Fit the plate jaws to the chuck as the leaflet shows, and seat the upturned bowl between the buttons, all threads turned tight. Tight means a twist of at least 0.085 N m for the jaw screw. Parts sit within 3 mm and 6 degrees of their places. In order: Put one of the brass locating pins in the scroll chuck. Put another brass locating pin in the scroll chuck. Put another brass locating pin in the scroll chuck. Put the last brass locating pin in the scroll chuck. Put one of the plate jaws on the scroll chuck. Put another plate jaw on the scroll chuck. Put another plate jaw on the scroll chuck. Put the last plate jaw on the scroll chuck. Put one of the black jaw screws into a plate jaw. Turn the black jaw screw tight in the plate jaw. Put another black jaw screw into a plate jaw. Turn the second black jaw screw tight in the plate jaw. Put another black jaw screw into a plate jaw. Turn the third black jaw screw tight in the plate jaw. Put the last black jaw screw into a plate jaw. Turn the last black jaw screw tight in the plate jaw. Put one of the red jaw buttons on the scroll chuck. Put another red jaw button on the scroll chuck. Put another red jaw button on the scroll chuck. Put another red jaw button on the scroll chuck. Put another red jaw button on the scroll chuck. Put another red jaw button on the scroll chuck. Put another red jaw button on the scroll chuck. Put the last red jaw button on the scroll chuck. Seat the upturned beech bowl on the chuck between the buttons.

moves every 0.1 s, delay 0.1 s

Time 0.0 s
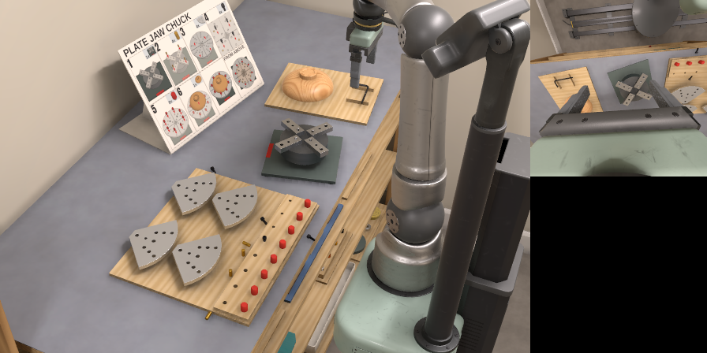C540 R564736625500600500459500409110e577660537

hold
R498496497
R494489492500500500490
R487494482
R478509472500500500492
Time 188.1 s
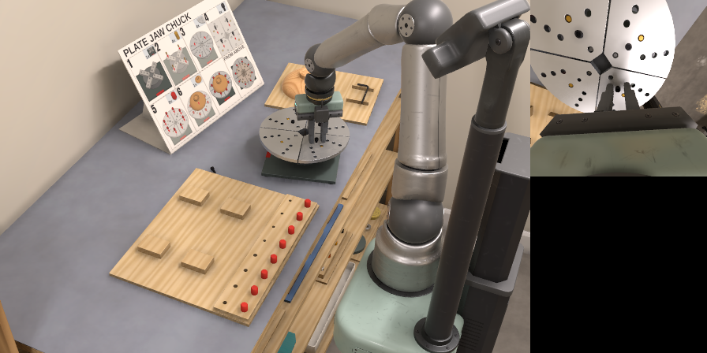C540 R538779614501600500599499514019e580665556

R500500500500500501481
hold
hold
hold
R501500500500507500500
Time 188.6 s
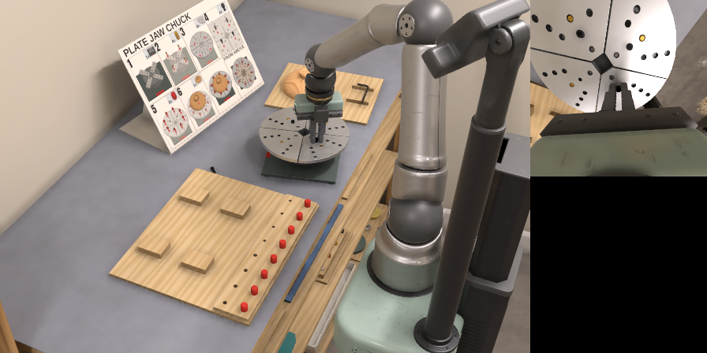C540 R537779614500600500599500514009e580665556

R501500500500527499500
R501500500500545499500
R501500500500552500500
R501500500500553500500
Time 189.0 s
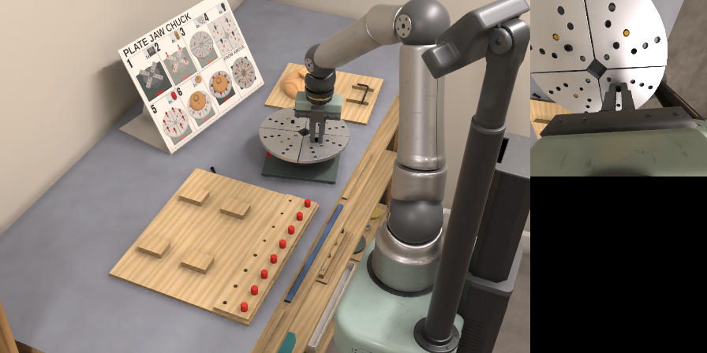C540 R537779614500600500594500467009e577665555

R501500500500553500500
R501500500500553500500
R501500500500553499500
R501500500500553499500
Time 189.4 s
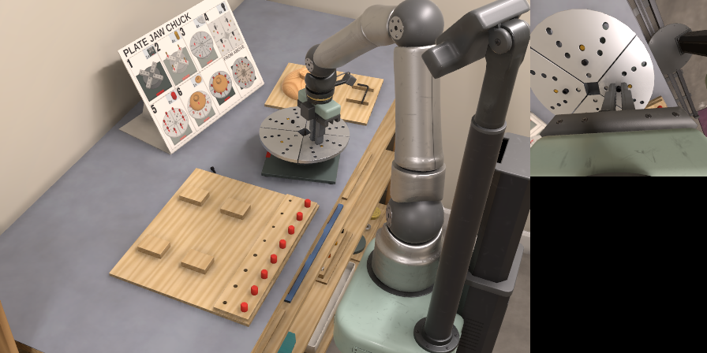C540 R537779614499600500550500413009e575664553

R501500500500553500500
R501500500500553500500
R501500500500553500500
R501500500500553500500
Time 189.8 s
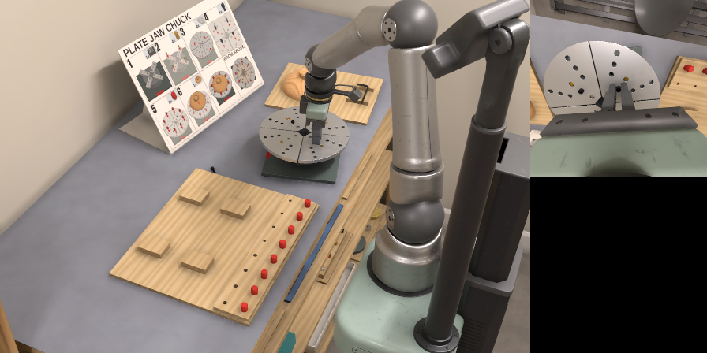C540 R537779614500600500471500404009e572664552

R501500500500553500500e497500499
R501500500500553500500
R501500500500553500500
R501500500500553500500
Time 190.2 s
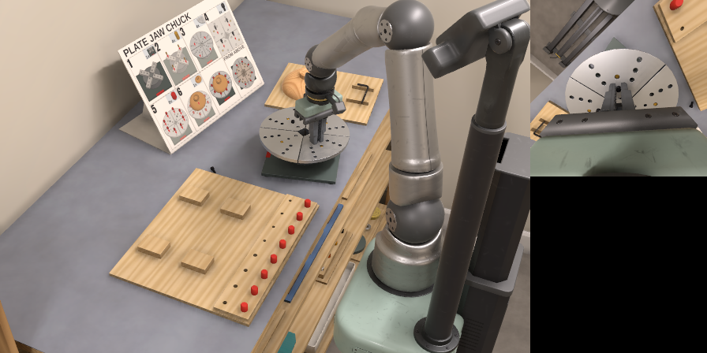C540 R537779614500600500411500455009e570664551

R501500500500553500500
R501500500500553500500
R501500500500553500500
R501500500500553500500
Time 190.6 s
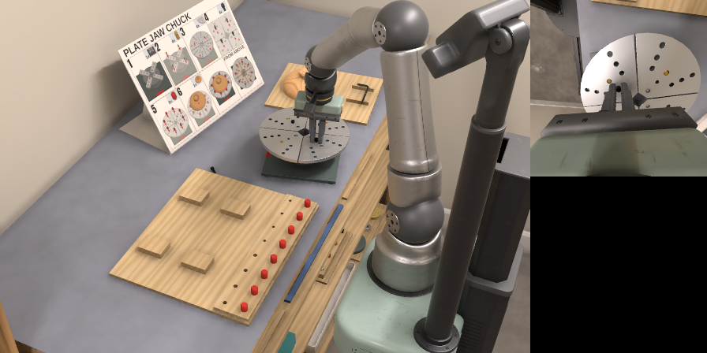C540 R537779614500600500406500533009e567664550

R501500500500552500500
R501500500500553500500
R501500500500553500500
R501500500500553500500
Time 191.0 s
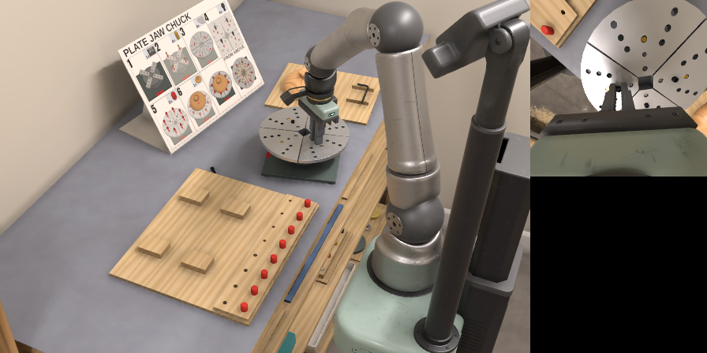C540 R537779614500600500469500595009e564664548

R501500500500553500500e497500499
R501500500500553500500
R501500500500553500500
R501500500500546500500
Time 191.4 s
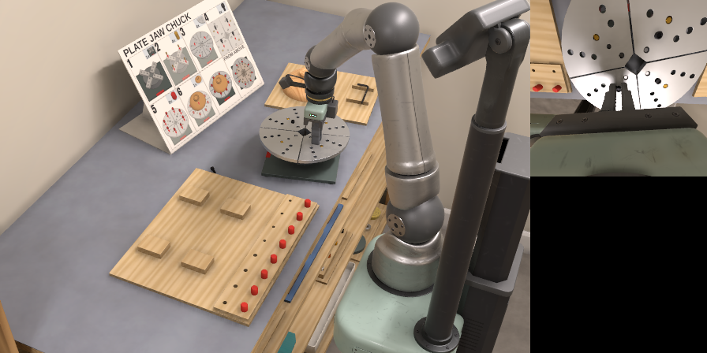C540 R537779614500600500538500592009e563664548

R501500500500526500500
hold
hold
R501500500500493499510
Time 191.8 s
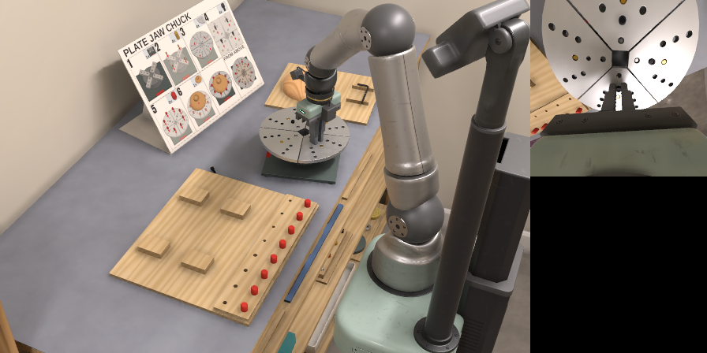C540 R537779614499600500574500568009e561664547

R501500500500484499508
R500500500500468500500
R500500500499454500500
R501500500499449500500
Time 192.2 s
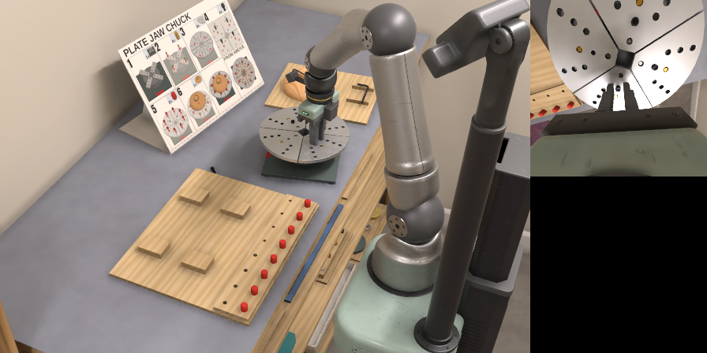C540 R538779614500600500553500585017e562664547

R500500500500449500500
R500500500500449500500
R500500500500448500500
R500500500500448500500
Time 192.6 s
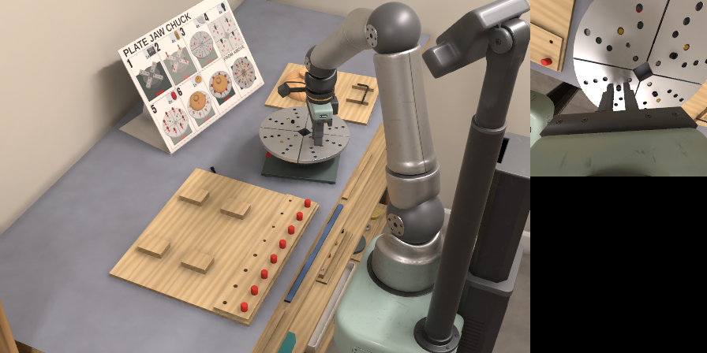C540 R538779614500600500469500595017e564664549

R500500500500448500500
R500500500500448500500e509500504
R500500500500448500500
R500500500500449500500
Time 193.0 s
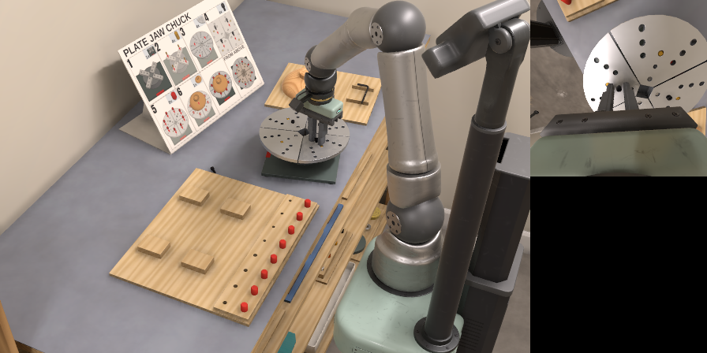C540 R538779614500600500410500544017e568664550

R499500500499449500500
R500500500499448500500
R500500500500448500500
R500500500500448500500
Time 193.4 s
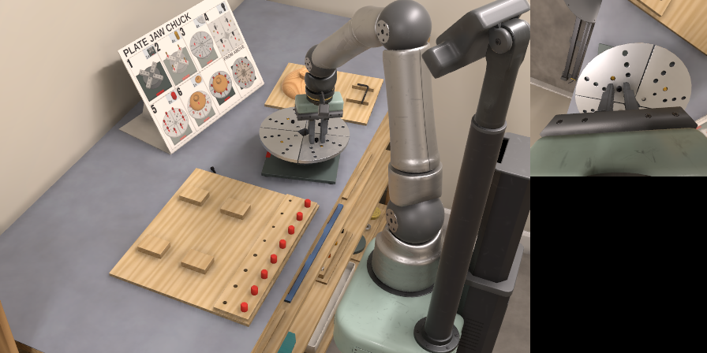C540 R538779614500600500403500477017e569664551

R500500500500448500500
R500500500500449500500
R500500500500449500500
R500500500500448500500
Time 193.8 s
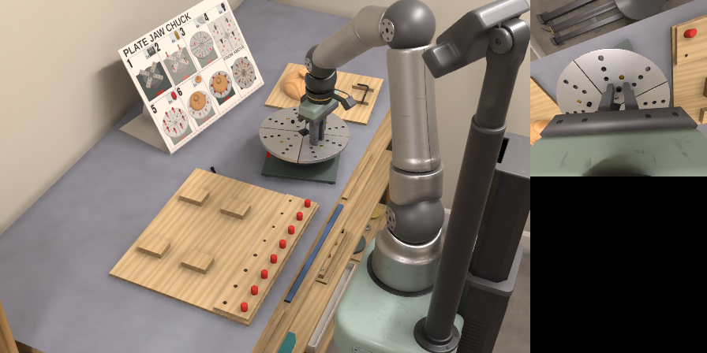C540 R538779614500600500448500414017e571664552

R500500500500448500500
R500500500500448500500
R500500500500448500500e509501504
R500500500500449500500
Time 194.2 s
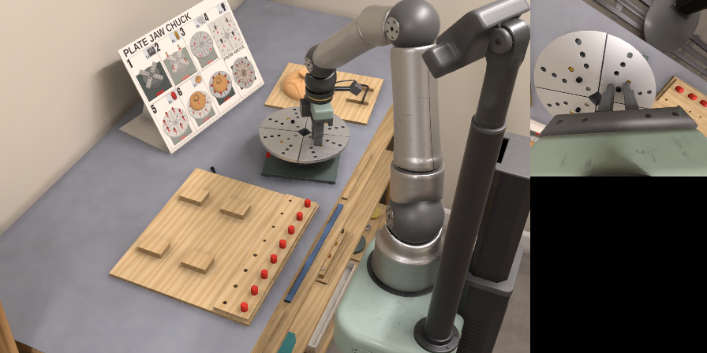C540 R538779614500600500525500403017e574664553

R501500500500449500500
R500500500500448500500
R500500500500448500500
R500499500500448500500
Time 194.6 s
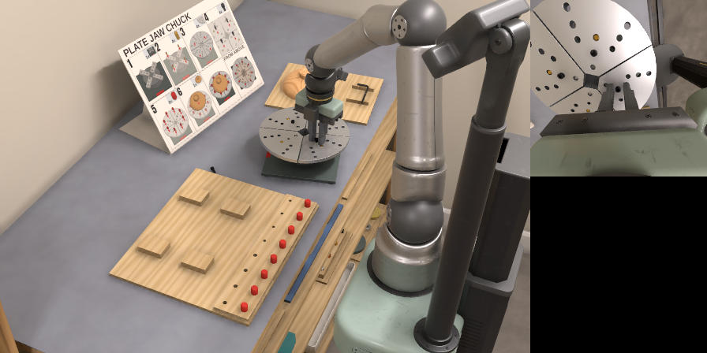C540 R538779614500600500591500458017e578665555

R500499500500452500500
R500500500500471500500
R500501500500490500500
hold
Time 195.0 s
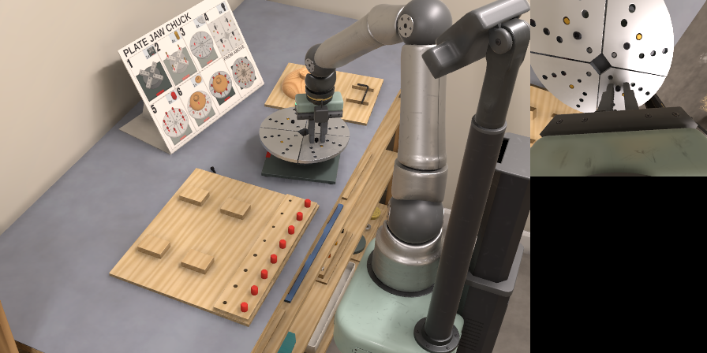C540 R538779614500600500599500512017e579665556

R500500500500500500483
hold
hold
hold
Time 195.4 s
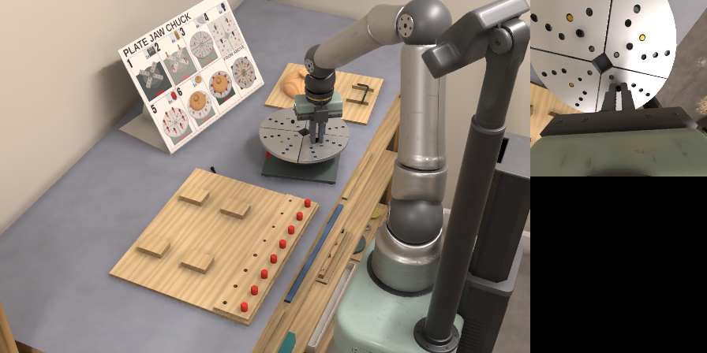C540 R537779614500600500599500514009e580665556

R501500500500504500500
R501500500500523500500
R501500500500543500500
R501500500500551500500
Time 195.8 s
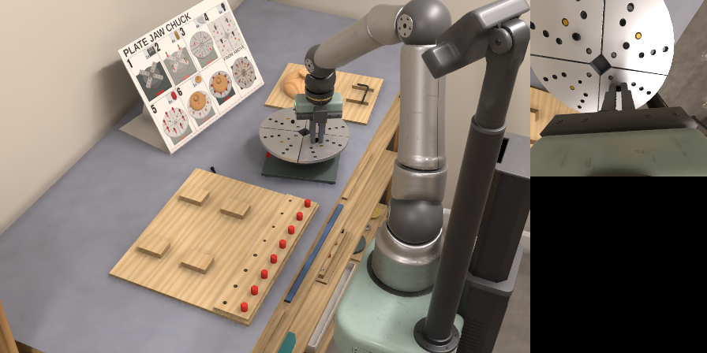C540 R537779614500600500600500499009e579665556

R501500500500553500500
R501500500500554500500
R501500500500554500500
R501500500500554500500
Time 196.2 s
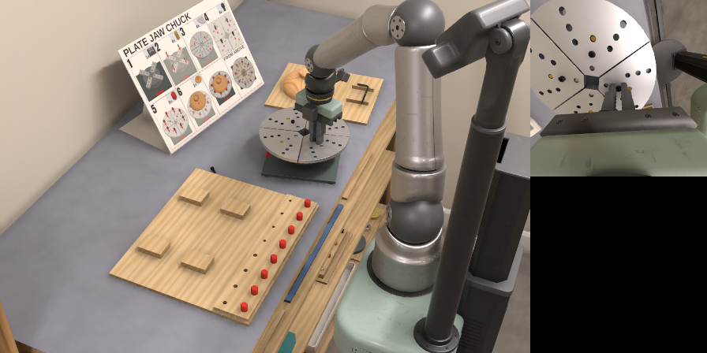C540 R537779614500600500570500428009e575664554

R501500500500553499500e496499498
R501500500500553499500
R501500500500554500500
R501500500500554500500
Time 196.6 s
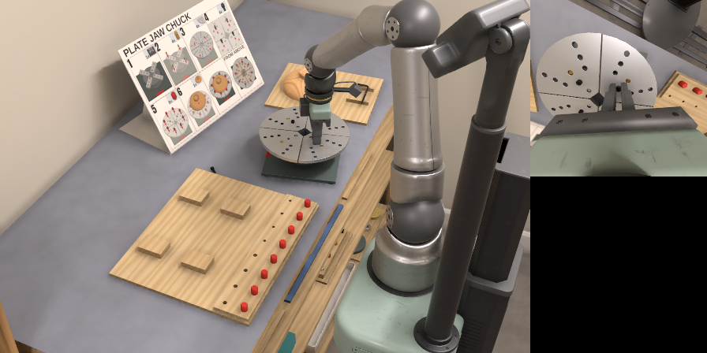C540 R537779614500600500496500400009e573664553

R501500500500554500500
R501500500500554500500
R501500500500553500500
R501500500500553500500
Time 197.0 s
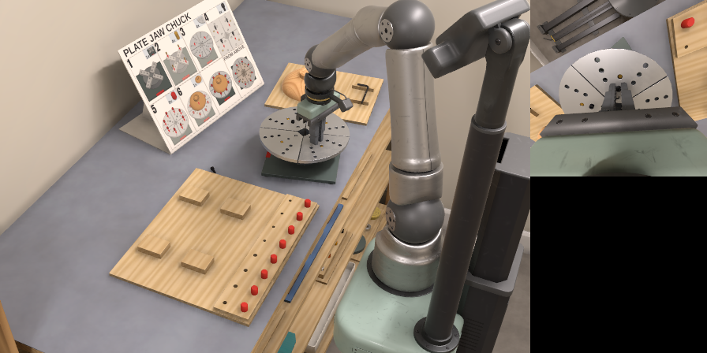C540 R537779614500600500424500434009e570664551

R501500500500553500500
R501500500500554500500
R501500500500554500500
R501500500500553500500
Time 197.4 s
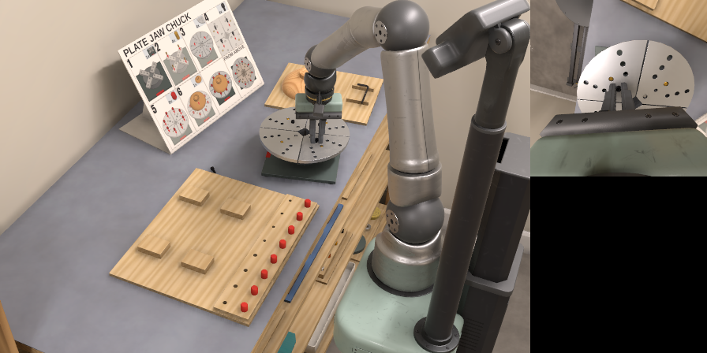C540 R537779614500600500400500509009e568664550

R501500500500553500500
R501500500500554500500e498500498
R501500500500554500500
R501500500500553500500
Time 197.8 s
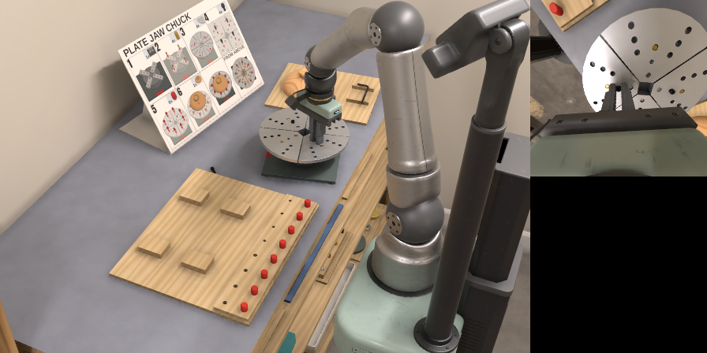C540 R537779614500600500447500585009e565664549

R501500500500553500500
R501500500500553500500
R501500500500553499500
R501500500500553499500
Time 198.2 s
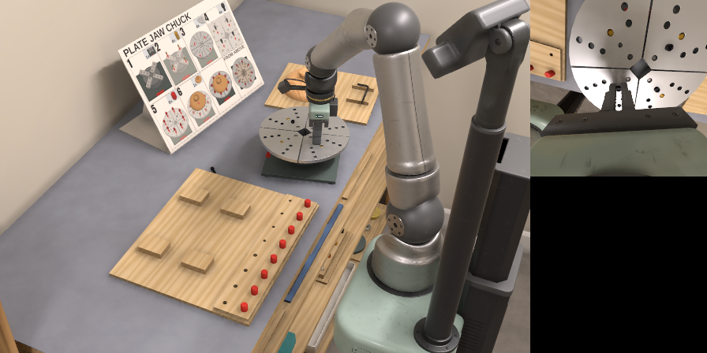C540 R537779614499600500514500599009e563664548

R501500500500549500500
R501500500500531500500
hold
hold
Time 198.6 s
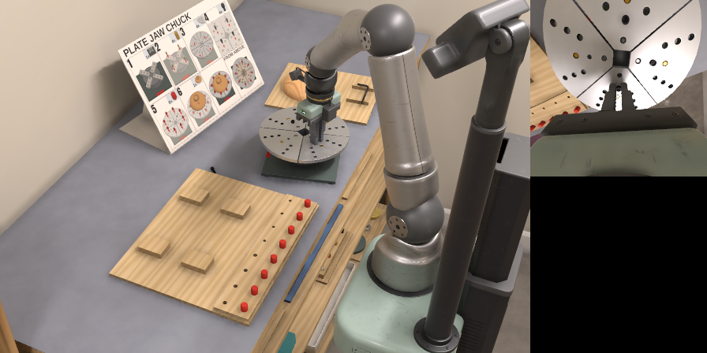C540 R537779614499600500573501569009e561664547

hold
R501500500500493499510
R501500500500484499508
R501500500500468500500
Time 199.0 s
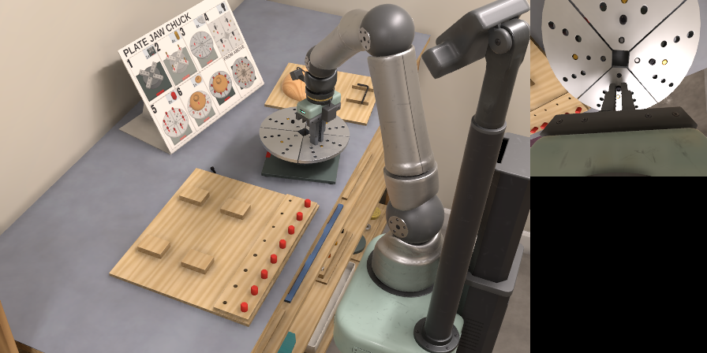C540 R538779614500600500571500570013e561664547

R500500500500454500500
R499500500500449500500
R499500500500448500500
R500499500500448500500e509499504
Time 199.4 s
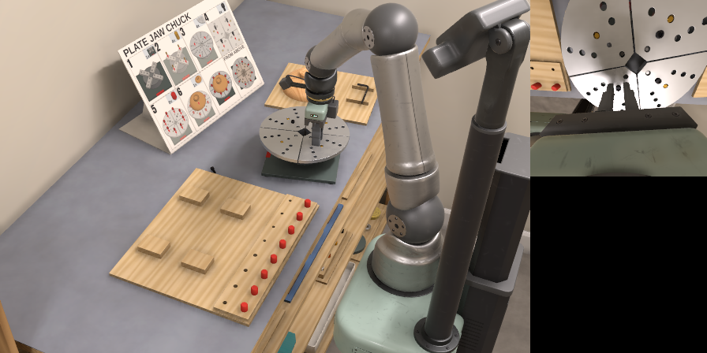C540 R538779614500600500508500600017e563664548

R500499500500449500500
R500500500500449500500
R500500500500448500500
R500500500500448500500
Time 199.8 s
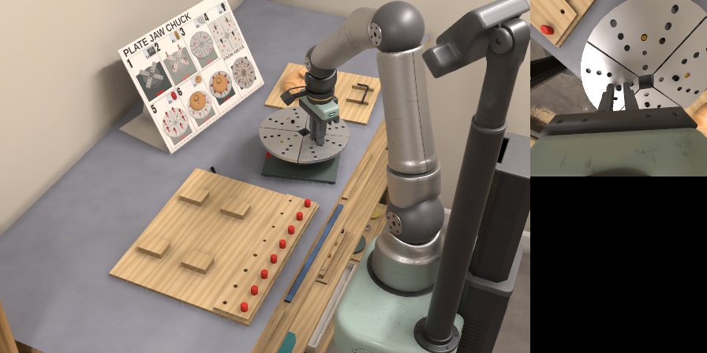C540 R538779614500600500442500582017e566664549

R500500500500448500500
R500500500499448500500
R500500500499449500500
R500500500500449500500
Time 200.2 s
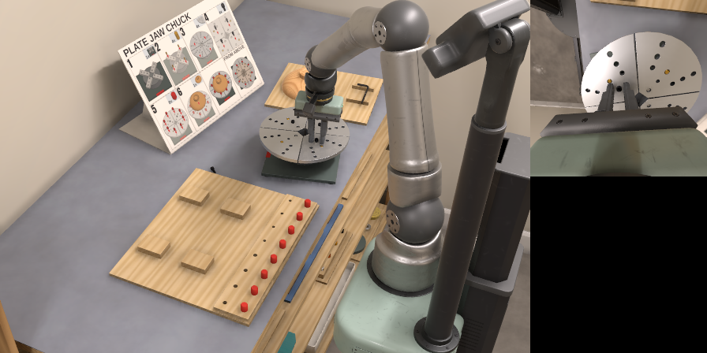C540 R538779614500600500401500516017e568664550

R500500500500448500500
R500500500500448500500
R500500500500448500500
R500500500500448500500
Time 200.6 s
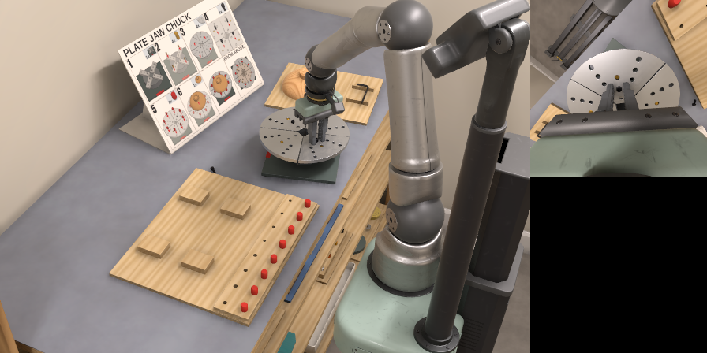C540 R538779614500600500426500433017e570664551

R500500500500449500500e508501504
R500500500500449500500
R501500500500448500500
R500500500500448500500
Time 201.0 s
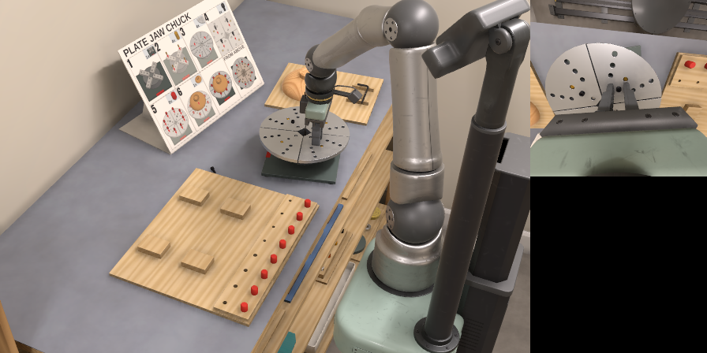C540 R538779614500600500485500401017e573664552

R500500500500449500500
R500500500500448500500
R500500500500448500500
R500500500500448500500
